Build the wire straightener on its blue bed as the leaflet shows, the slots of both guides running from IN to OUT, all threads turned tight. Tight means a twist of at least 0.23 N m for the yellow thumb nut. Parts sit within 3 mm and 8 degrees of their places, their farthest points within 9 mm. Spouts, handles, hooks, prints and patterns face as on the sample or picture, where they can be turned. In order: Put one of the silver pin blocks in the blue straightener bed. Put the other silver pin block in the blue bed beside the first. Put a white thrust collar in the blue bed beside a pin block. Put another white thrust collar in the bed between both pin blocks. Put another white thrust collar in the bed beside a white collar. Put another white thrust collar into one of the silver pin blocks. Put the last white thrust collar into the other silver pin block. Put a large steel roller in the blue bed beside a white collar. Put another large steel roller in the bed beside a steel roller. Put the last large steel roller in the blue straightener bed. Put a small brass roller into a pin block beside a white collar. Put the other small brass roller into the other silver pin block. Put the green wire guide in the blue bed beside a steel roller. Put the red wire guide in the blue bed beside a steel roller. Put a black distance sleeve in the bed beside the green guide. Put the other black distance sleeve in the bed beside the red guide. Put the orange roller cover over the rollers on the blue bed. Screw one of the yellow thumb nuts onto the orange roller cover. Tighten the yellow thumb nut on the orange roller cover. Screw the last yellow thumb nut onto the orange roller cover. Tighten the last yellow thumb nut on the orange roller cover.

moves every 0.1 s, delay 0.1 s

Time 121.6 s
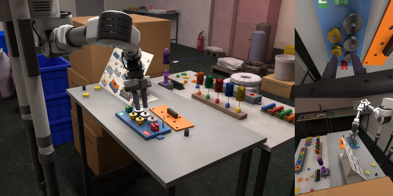C522 R492617516516596476568507573032e482526445

R469501547501488505500
R468501547501487505500
R468501547501487505500
R469501547502488505500e525516550
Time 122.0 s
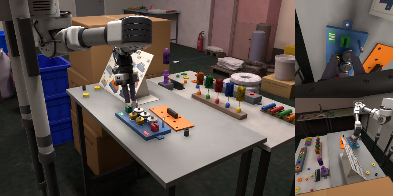C522 R479617536513597480552510585032e496531465

R469501547502488505500e521518554
R469501546502487504500
R468501546502487504500
R465501544502487504500
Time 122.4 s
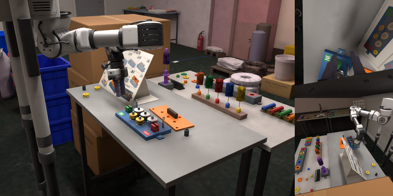C522 R465618556511598485535511593032e504537489

R463502543502487504500
R462502541502487504500
R461502541502487504500e497514556
R461502541502487504500e492516556
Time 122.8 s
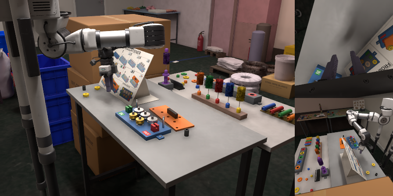C522 R449618574508599489516510598032e505542514

R461502540503487503500
R461502540503487503500
R460502541503487503500
R460502541503487503500
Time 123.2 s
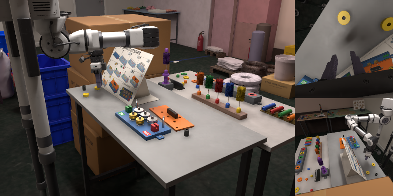C522 R433619591505600493497507600032e499546537

R461502540503487503500
R461502540503487503500
R462503539503488503500e473510539
R465506537503489502500
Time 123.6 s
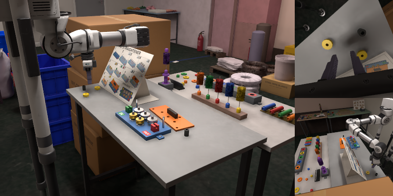C522 R416621608502600497478503598032e489549556

R473510528502491502500
R484513517502494501500
R494511507
R498506502
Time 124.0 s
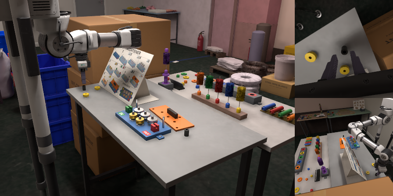C522 R408625617501600500469501595032e482553564

hold
hold
hold
R501509500
R500518500
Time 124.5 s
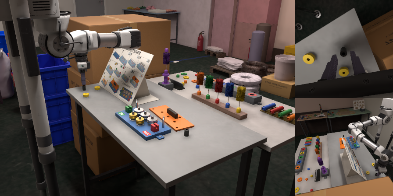C522 R408626617501600500469500595032e482553564

R500522500
R500520500500500500492
R500513500
R500506500500500500468
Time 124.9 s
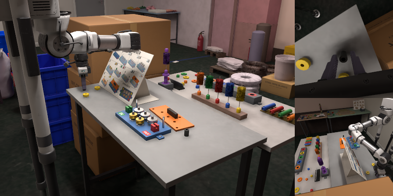C522 R408634617501600500469500595032e481557565

hold
R500501500
hold
R500499500
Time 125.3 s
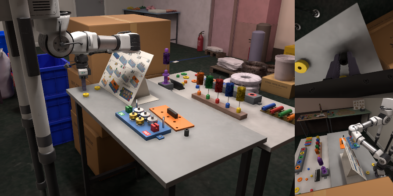C522 R408635617501600500469500595018e481557565

R501490498500501500500
R504481495500504500500
R512475485500512500500
R521475474500521500500
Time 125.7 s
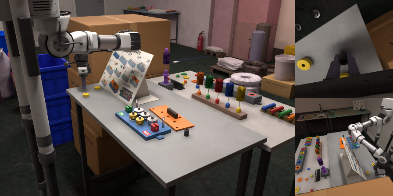C522 R410630615501600500473500596018e484554562

R528480466500528500500e529494464
R531486461499531500500e530499457
R533489459499533500500
R533489460500534500500
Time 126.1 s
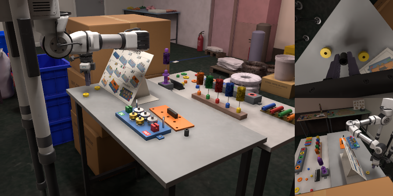C522 R421622600500600500514500599018e496552544

R533490459500534500500
R533489459499534500500
R534490460499534500500
R535490461499534500500
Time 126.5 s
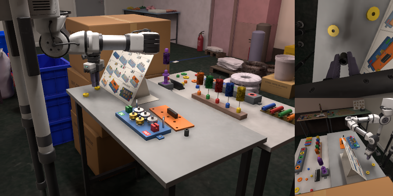C522 R435617583500600500560500580018e504550519

R537491462500534500500e507497432
R539493465500534500500e501499432
R541494467499534500500
R542494469499534500500
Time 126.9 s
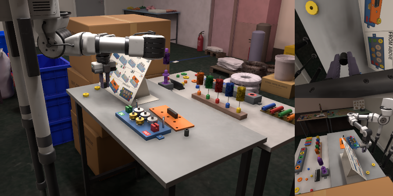C522 R451614567500600500591500541018e505548490

R543495469500534500500
R544495469500534499500
R544495469499534499500
R543495470499533500500e479497452
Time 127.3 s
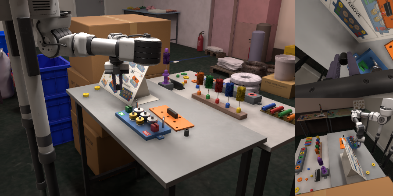C522 R469611554500600500600500491018e497545465

R540496472500531500500e478499459
R536498475500528500500e480500466
R526501482500521500500e486500479
R516506489499513500500e493503490
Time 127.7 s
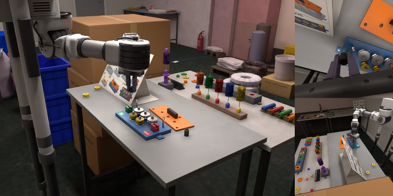C522 R486610542499600500587501450018e489546450

R507505495
R502502498500501499500
hold
hold
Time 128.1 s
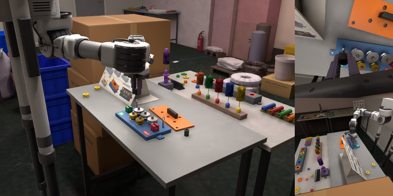C522 R488612540500600500583500443018e488546449

R500507501
R500515501
R500516500
R500513499
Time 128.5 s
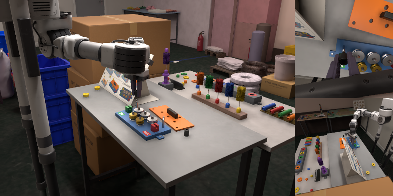C522 R488616540500600499583500444018e488548450

R500511500
R500510500
R500513500
R500517500
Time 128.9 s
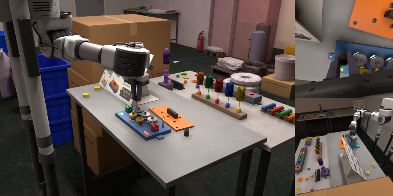C522 R488620540500600500583500444018e488551450

R500519500
R500519500
R500517500
R500513500
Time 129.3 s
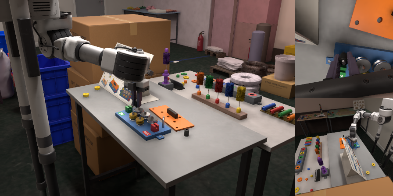C522 R488628540500600499583500444018e488555450

R500507500
hold
hold
R500501500500500500510
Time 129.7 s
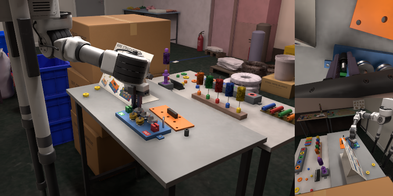C522 R488631540500600499583500444018e488555451

R500501500500500500508
hold
hold
hold
hold
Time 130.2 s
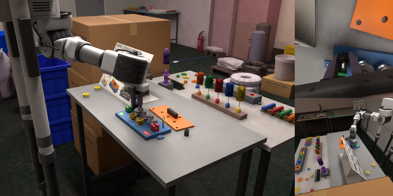C522 R488631540500600499583500444026e488555451

R500494500
R500484500
R500473500
R500464500e499486496
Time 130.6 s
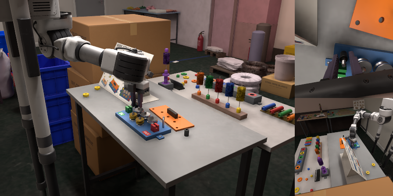C522 R488625540500600500583500444026e488552450

R506464493500505500500e494486491
R516472483500514500500
R526485473500523501508
R534497467500529501500
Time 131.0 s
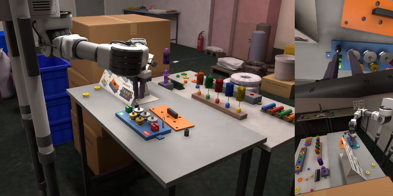C522 R494613534500600500571500429026e483547443

R537504464500532500500
R538507463500532500500
R538507463500532500500
R538507463499532500500
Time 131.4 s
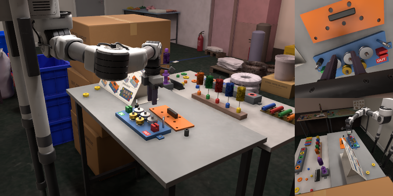C522 R510615518499600500531501405034e474548435

R538506463499532499500e487505489
R537506463500532499500e489508492
R537506463500532500500
R538506463500532500500
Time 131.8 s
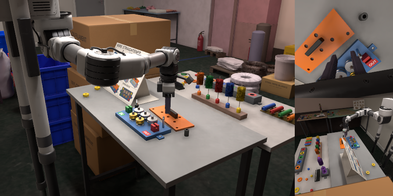C522 R526618502499600500484500401034e469550431

R536508465500531500500
R533510468499528499500
R525513476499521499500
R514515487500511500500
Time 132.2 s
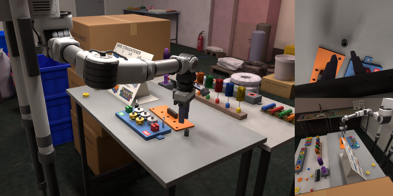C522 R539622489499600500447500415034e469552431

R505512496500504500500
R501506499
hold
hold
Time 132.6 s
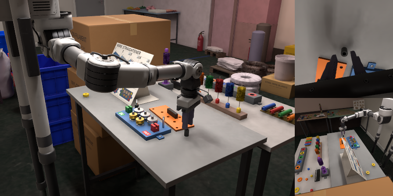C522 R540626488499600500444499417034e469554432

hold
R500509500
R499517500
R499522500
R500520500500501500491
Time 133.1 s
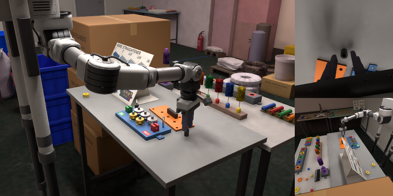C522 R540630488499600500444499417034e469557432

R500514500
R500507500500500500500
R500502500
hold
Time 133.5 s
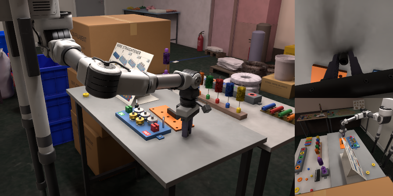C522 R540635488499600500444499417025e469558432

R500500500500500500475
hold
hold
hold
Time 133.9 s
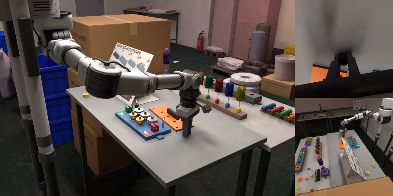C522 R540635488499600500444499417018e470558432

R500498500
R499491500
R498482500500501500500
R494472502500503500500e497490496
R489466504500505500500
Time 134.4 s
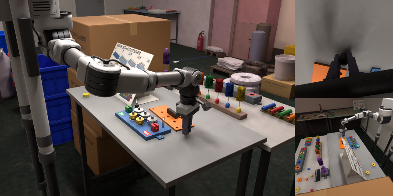C522 R539630488499600500443499418017e469555431

R481466507500509500500
R475469509500512500500
R470475511500515501500
R468482512500516501500
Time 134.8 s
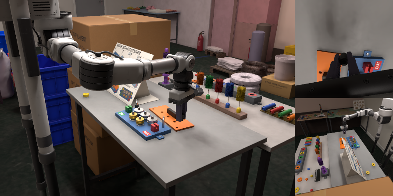C522 R531616491500600500432500427017e464549428

R470487511500514501500
R474491509500512500500
R482497507500509500500
R489501504500506501500
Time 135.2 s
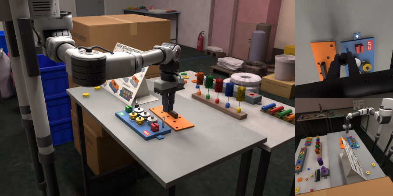C522 R519611496500600500418500442017e460548425

R495502502501503501500
hold
hold
hold
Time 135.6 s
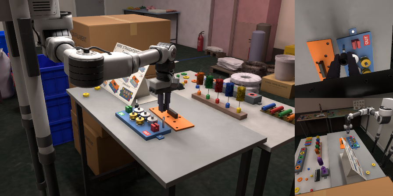C522 R517611496499600500416500446017e460548425

R500508501
R500516501
R500517500
R501513500
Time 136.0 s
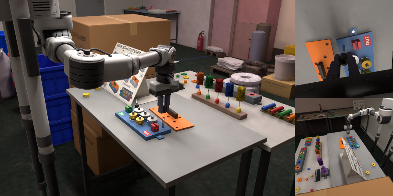C522 R517616497499600500416500445017e460550425

R500511500
R500510500
R500514500
R500518500
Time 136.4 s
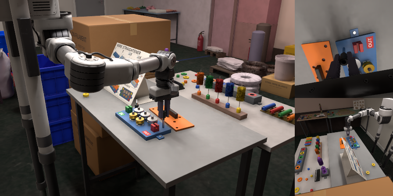C522 R517620496499600500416500445017e460553425

R500519500
R500521500e499513501
R500517500e499511501
R500513500e499509501
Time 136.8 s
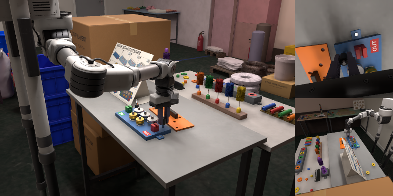C522 R517629496499600500416500445017e460557426

R500507500
R500503500
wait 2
R500501500500500500510
R500501500500500500508
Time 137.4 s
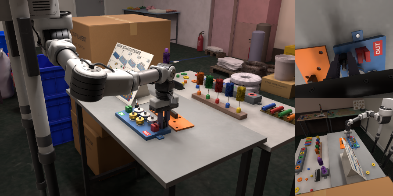C522 R517631496499600500416500445017e460558426

hold
hold
hold
hold
R500494500
